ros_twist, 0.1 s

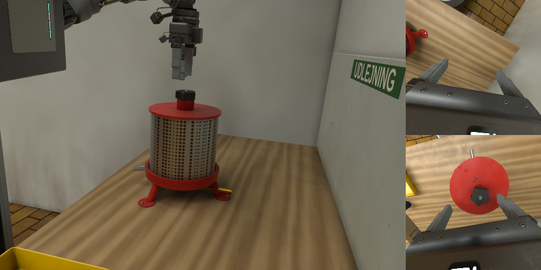R 527 -21 346, 0 0 -100, 18 98 0, 103. L 494 396 296, 0 0 -100, 0 100 0, 110. Base. Camera 600 -858 426, -1 96 -28, 100 3 7

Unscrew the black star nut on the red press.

right_twist: {linear: {x: 0.006, y: 0.008, z: 0.001}, angular: {x: 0.00, y: 0.00, z: -1.65}}
right_gripper: {position: 0.076}
left_twist: {linear: {x: 0.000, y: 0.000, z: 0.000}, angular: {x: 0.00, y: 0.00, z: 0.00}}
left_gripper: {position: 0.110}
cmd_vel: {linear: {x: 0.000, y: 0.000}, angular: {z: 0.00}}
